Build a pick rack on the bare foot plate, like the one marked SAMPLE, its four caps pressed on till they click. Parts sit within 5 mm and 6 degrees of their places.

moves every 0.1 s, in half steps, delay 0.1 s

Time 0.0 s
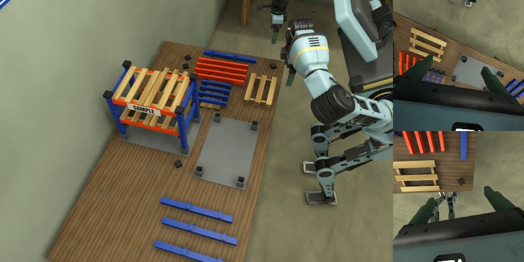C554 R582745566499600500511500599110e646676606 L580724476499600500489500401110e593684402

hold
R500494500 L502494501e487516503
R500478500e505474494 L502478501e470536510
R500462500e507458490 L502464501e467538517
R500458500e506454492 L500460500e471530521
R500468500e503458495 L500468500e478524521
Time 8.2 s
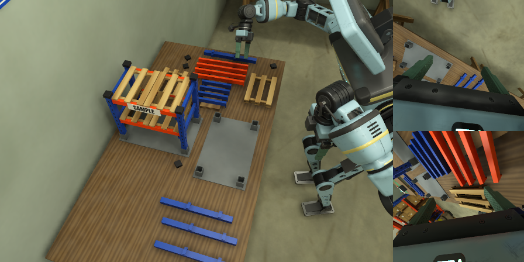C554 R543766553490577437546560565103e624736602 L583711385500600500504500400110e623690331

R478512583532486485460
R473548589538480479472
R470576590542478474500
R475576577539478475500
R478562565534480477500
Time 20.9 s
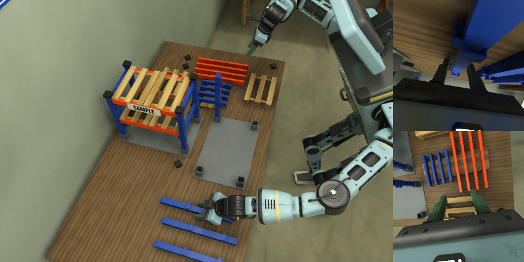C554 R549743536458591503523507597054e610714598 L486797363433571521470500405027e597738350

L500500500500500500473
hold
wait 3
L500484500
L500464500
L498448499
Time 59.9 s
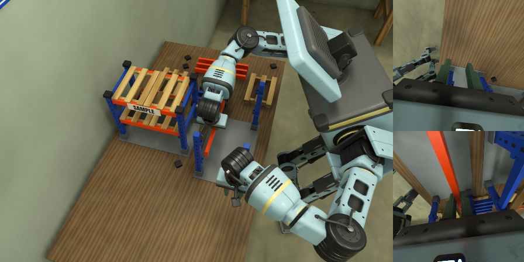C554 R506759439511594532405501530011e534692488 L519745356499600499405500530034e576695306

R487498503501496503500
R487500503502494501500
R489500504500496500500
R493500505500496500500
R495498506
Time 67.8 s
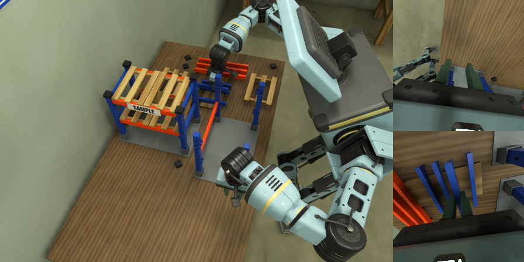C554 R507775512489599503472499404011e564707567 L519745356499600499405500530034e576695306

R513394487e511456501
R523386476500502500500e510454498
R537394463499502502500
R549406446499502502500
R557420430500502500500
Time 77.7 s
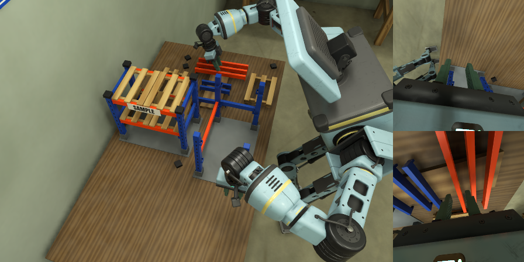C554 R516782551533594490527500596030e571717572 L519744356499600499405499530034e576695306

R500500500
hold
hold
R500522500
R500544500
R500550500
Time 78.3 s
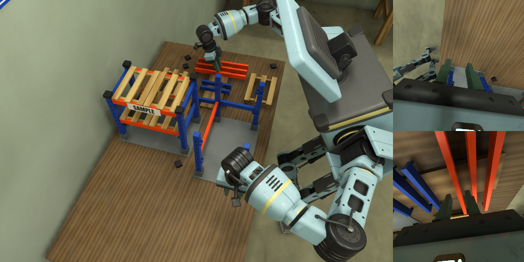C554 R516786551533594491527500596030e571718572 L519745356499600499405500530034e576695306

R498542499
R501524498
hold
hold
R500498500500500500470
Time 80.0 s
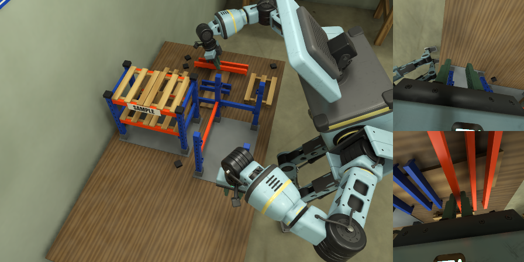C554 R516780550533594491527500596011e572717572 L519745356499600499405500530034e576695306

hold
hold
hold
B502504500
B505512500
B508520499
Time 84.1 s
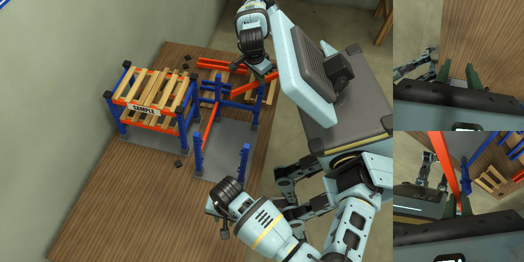C554 R551715451522597510438507578011e546675518 L510744334499600499405500531034e567695283

R507532403511436501500e439486368
R491530406513438500500e450492359
R478534415514444498500e468496372
R480554445512464499500e477510412
R489578477504486500500e477530457
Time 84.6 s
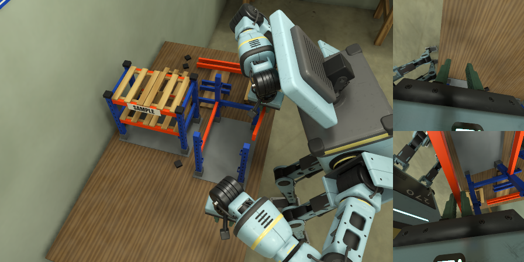C554 R550725427511594532406500533011e534673485 L510745334499600499405500531034e567695283

R496590496500496500500e477538484
R498590499
R500588500
R500586500
R500572500
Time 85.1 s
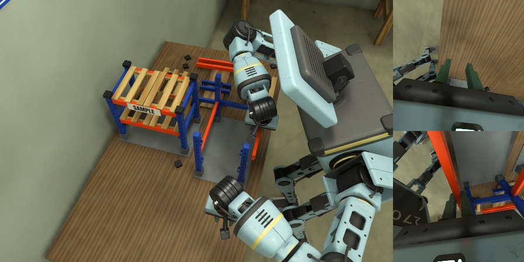C554 R549749426510594533405499530011e528685481 L510745334499600499405500531034e567695283

R500554500
R500528500
hold
hold
R496498500502498501500
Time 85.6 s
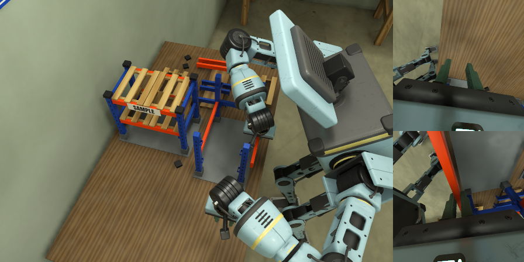C554 R549759426510594533405499530011e526689480 L510745334499600499405500531034e567695283

R489498499e503492495
R487500500501496503500
R487500503
R491498504500496500500
R493498505500496500500
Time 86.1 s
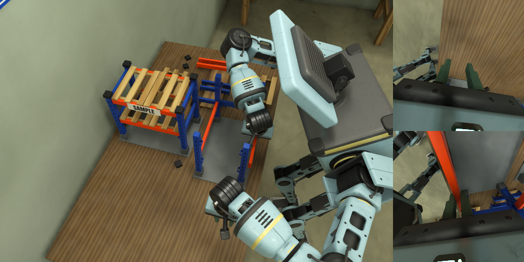C554 R546759426508594534404498528011e526688480 L510745334499600499405500531034e567695283

R495500506
R496500507
R493500505500502500500
R489500504500504500500
R487500503500504500500
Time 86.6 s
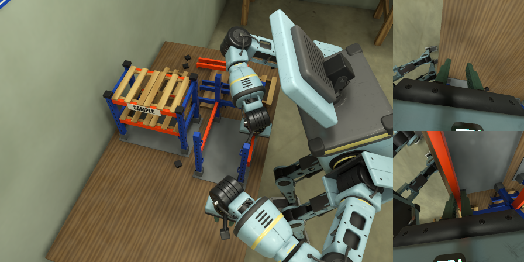C554 R544759428508594534404498528011e526689482 L510745334499600499405500531034e567695283

R488500501500504500500
R491502500500504500500
R496506500500504500500
R497512501
R498518499
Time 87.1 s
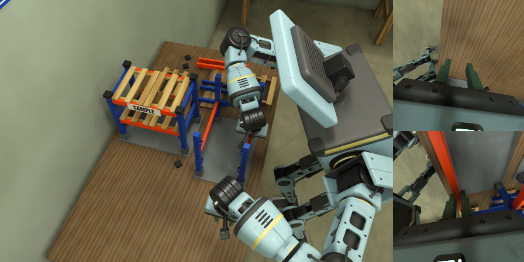C554 R542761428509594534405498531011e526690483 L510745334499600499405500531034e567695283

R500520500
R500516500
R500508500
hold
hold
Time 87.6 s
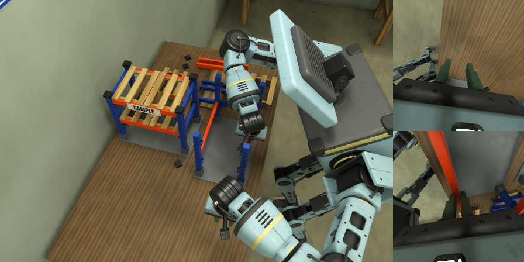C554 R542764428509594534405498531011e525692483 L510745334499600499405500531034e567695283

R500500500500500500514
hold
hold
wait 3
R500472500500500500505
R500440500500502500500
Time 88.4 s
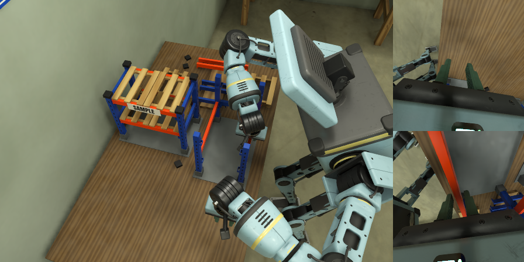C554 R542764428509594534405498531025e525692483 L510745334499600499405500531034e567695283

R499408506498510504500e524442523
R496390516497520505500
R489388535496528507500
R479402559494534508500
R469428588493538510500e548474609
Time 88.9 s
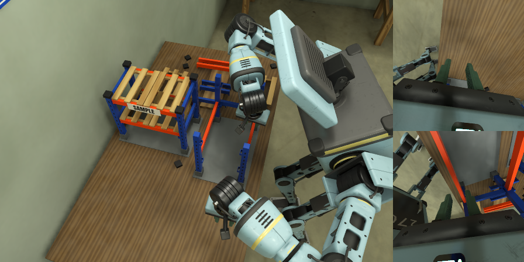C554 R541739432509595530410495543030e532679492 L510745334499600499405500531034e567695283

R466452608493542510500e555492622
R464468616494544508500e560510622
R461472617494548508500e562522612
R459472616494552508500e565528602
R457472617494554508500e566528587
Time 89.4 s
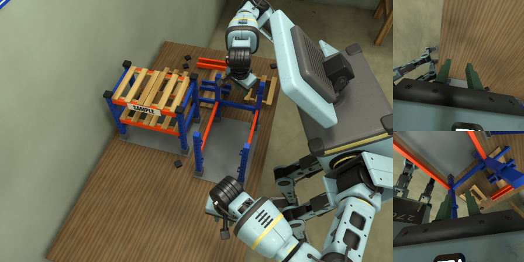C554 R531725463511598516439494579030e551680529 L510745334499600499405500531034e567695283

R452478617495558506500
R450486613495560506500
R442506603496558504500
R435532588498554504500
R435568566499544502500e509532518
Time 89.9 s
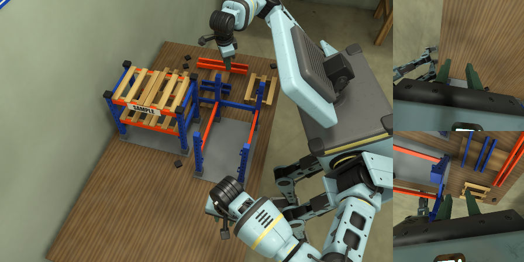C554 R519721491511599504485498599030e562688543 L510745334499600499405500531034e567695283

R442598545499534502500e497532510
R454616524501524503500e492536507
R465626512501518503500
R473632504501516503500
R481632502499514502500
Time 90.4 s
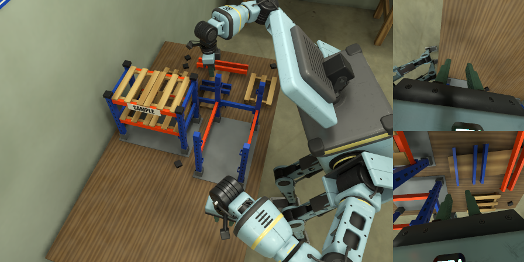C554 R504751503511599499517499599030e561701546 L510745334499600499405500531034e567696283

R489626499499512502500e486534497
R494614499499510502500
R496584498499506502500
R498556499500504500500
R498526499
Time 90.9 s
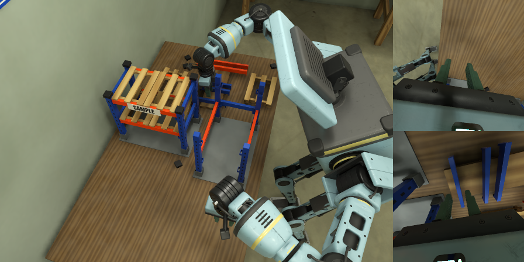C554 R502780503510599497526500596030e558709546 L510745334499600499405500531034e567696283

hold
R500500500
hold
R502504501
R502522501
R501542498
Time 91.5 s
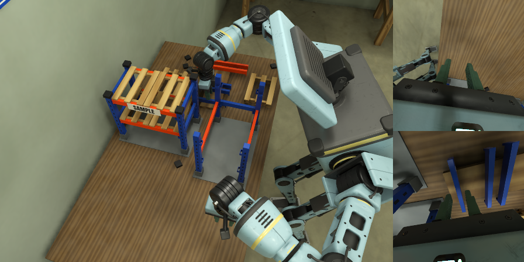C554 R501783503510599497527500596030e558710546 L510745334499600499405500531034e567696283

R500548500
R500542500
R500524500
hold
hold
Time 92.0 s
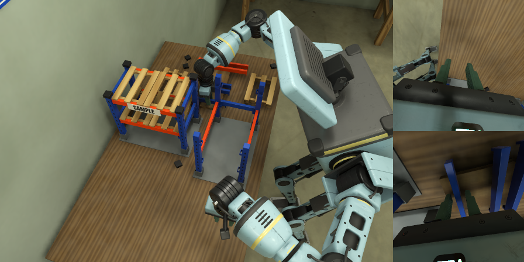C554 R501793503510599497527500596030e556713545 L510745334499600499405500531034e567696283

R500500500500500500470
hold
hold
hold
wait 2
R500482500e505484503
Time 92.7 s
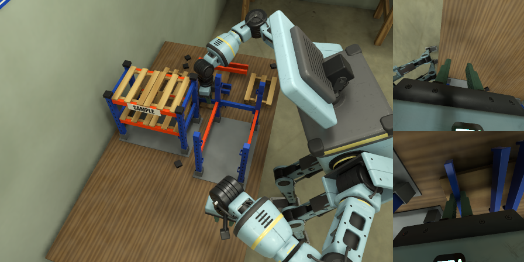C554 R501793503510599497527500596011e556713545 L510745334499600499405500531034e567696283

R500464500
R500450500
R503448499
R500454500
R500470500
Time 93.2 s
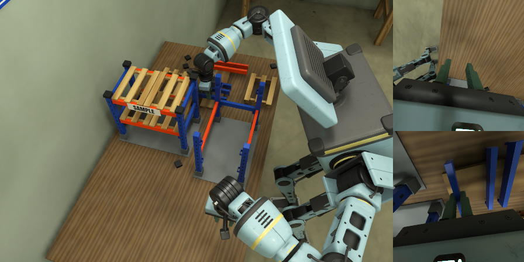C554 R502782503510599497527500596011e558709546 L510745334499600499405500531034e567695283

R500484500
hold
hold
hold
R500472500
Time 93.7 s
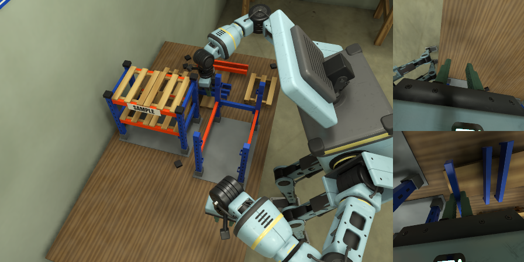C554 R502779503510599497527500596011e558708546 L510745334499600499405500531034e567695283

R501438498
R503406495e511464501
R506386492
R511376488
R514374480501502498500
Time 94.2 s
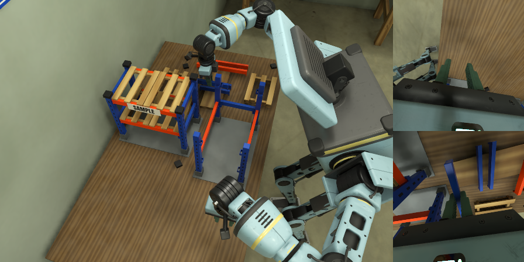C554 R503753501510599497527500596011e561700546 L510745334499600499405500531034e567695283

R519376471e498454486
R522378460e496446480
R526388448e491446473
R529396434e484446465
R528412418501500498500e476444454
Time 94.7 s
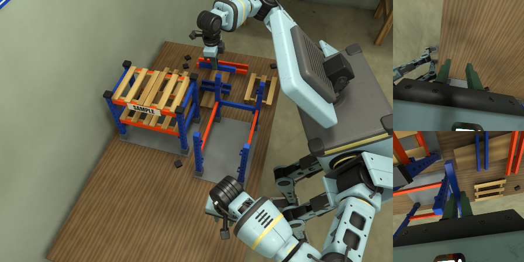C554 R510721489511599498528499596011e559686540 L510745334499600499405500531034e567696283

R524424403501502498500e470444444
R516442389e464446433
R507456380e459450421
R499470374e457456411
R492480373e458464405
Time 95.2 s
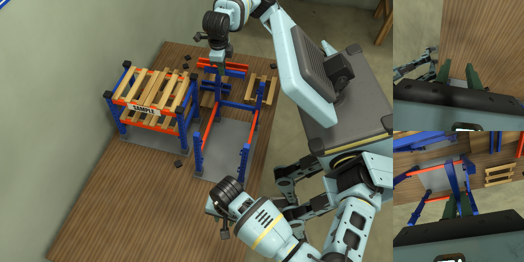C554 R514705458511599498529498596011e549671520 L510745334499600499405500531034e567695283

R488490373e459472399
R485496374e464480394
R483500373497502501500e467488392
R482504372e471496385
R482510372e477502381
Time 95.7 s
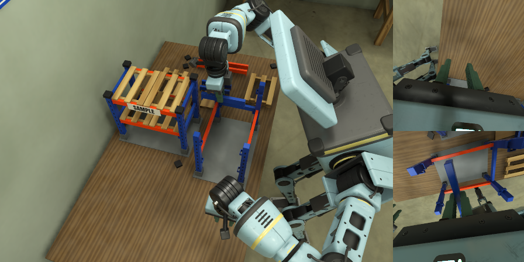C554 R510704422512599498529499596011e539667489 L510745334499600499405500531034e567695283

R482518375499500502500e483510382
R483532382496500503500e487520393
R486552399496502503500e489530411
R491580437e484536456
R495600475e479536496
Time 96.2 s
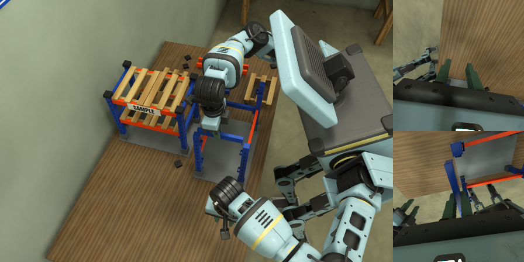C554 R507716393510599497530500595011e535673463 L510745334499600499405500531034e567695283

R497602496
R498594504
R499590502499500502500
R499588502e483532507
R499588502e486532502
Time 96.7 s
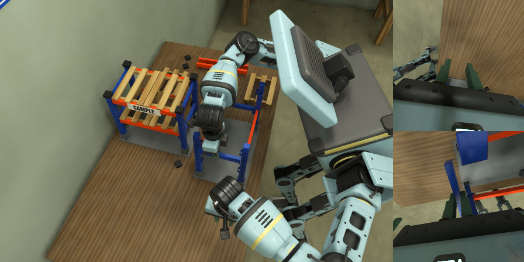C554 R506743393510599496530501595011e529683466 L510745334499600499405500531034e567695283

R499584502e485536499
R500570500e487532498
R500548500e492522498
R502526501e496510498
hold
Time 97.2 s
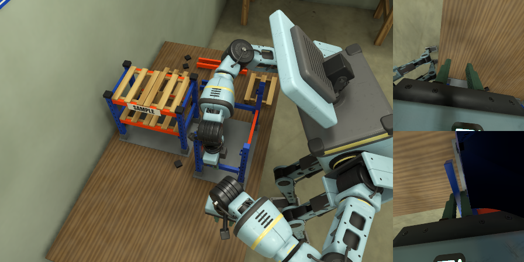C554 R506759393510599496530501595011e527690466 L510745334499600499405500531034e567696283

hold
hold
R500500504500504500500
R503500508501508498500
R505498512501508498500
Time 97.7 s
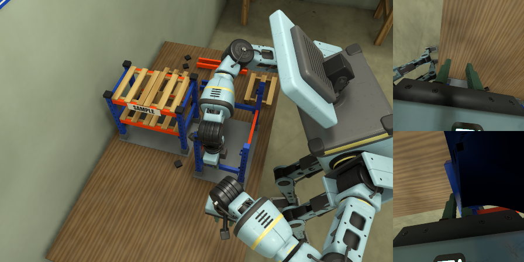C554 R506759394510599496533501594011e527690467 L510745334499600499405500531034e567695283

R505498512502508501500
R502498510502508501500
R500500509500506500500
R498500508
R498500508
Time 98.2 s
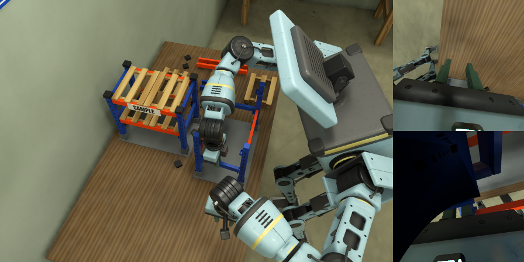C554 R506759397509599496539500592011e527688469 L510745334499600499405500531034e567695283

R500500509500496500500
R502500510500492500500
R504500511500492500500
R505502512500492500500
R505502507500492500500
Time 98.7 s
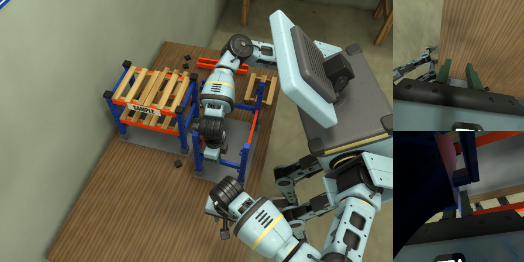C554 R507759399509599496533500594011e526688472 L510745334499600499405500531034e567695283

R504506504500494500500
R502512501
R500518500
R500520500
R500518500
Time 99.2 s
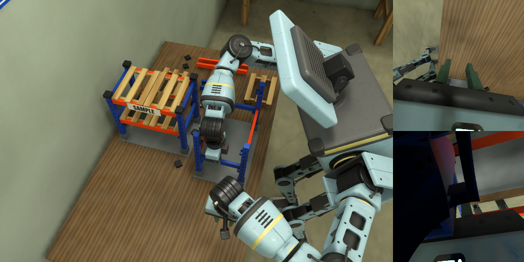C554 R508763400509599497531500595011e526690472 L510745334499600499405500531034e567695283

hold
R500502500
hold
hold
R500500500500500500514
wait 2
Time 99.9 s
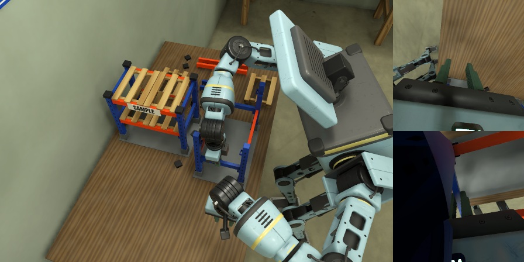C554 R508764400509599497531500595012e526691472 L510745334499600499405500531034e567695283

hold
hold
hold
R500474500
R500442500e511468501
R500414500e516456504
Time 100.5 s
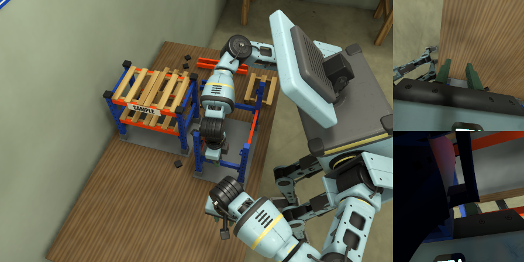C554 R508760400509599497531500595025e526690473 L510745334499600499405500531034e567696283

R500394500e521450504
R500384500e522450500
R500388500e521458497
R500408500e519466494
R500436500e514476494
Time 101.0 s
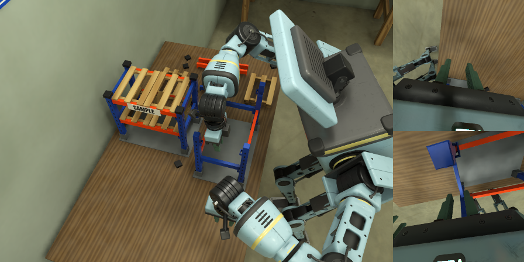C554 R508731400509600496531501595025e531677473 L510745334499600499405500531034e567695283

R500472500
R500504500
R500512500
hold
hold
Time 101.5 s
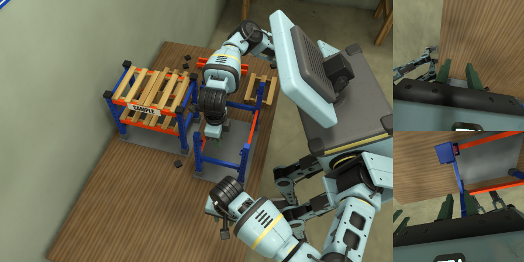C554 R508727400509599497530500595025e533675472 L510745334499600499405500531034e567695283

hold
B499501496
B496505484
B492510467
B488515451
B485518441
B484520435
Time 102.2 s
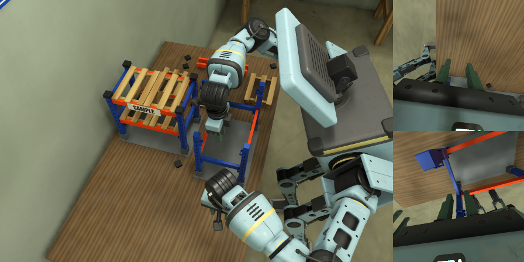C554 R511727409509599495541500591025e547675479 L505745343499600499409500541034e554695287

B484520435
B486518442
B489514452
B492510467
B496505484
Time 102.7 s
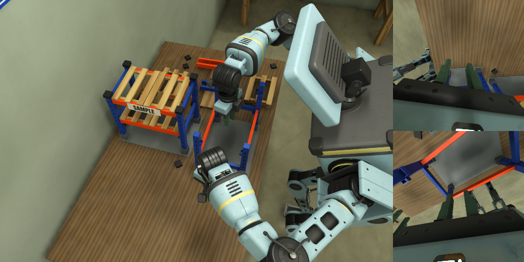C554 R520727424508600494560500580025e568675484 L500745360499600499420500560034e537695295

hold
hold
hold
hold
hold
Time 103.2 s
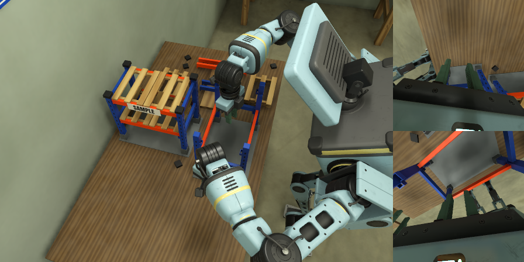C554 R521727425508599493561500579025e569675484 L500745362499600499421500561034e536695295

R499488515500488500519
R497476537499474502500
R497482572500470500500
R501498604501470498500e521512569
R511510620499468497500e531516585
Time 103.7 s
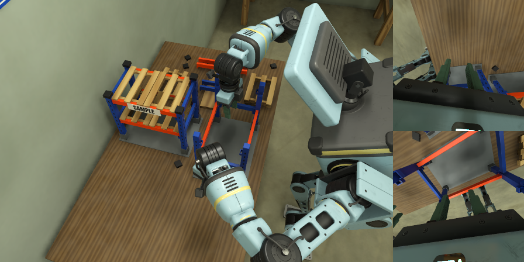C554 R521724433508600495548501588044e570675490 L500745362499600499421500561034e536695295

R522518621498466499500e540516590
R537526617499462502500e551520595
R552530611499456502500e558528594
R560538604497450501500e566532591
R563548597496446503500
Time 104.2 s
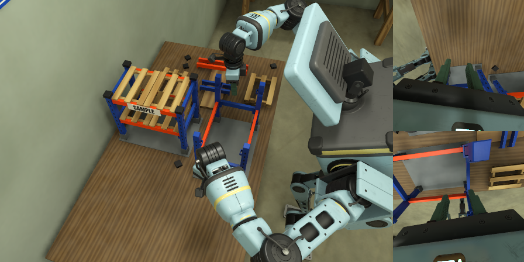C554 R530730469509600497510502600044e587683521 L500745362499600499421500561034e536696295

R564558591497446505500
R564564586497446505500
R561568582498444504500
R561574582498444504500e587552555
R559578579498444504500e589546545
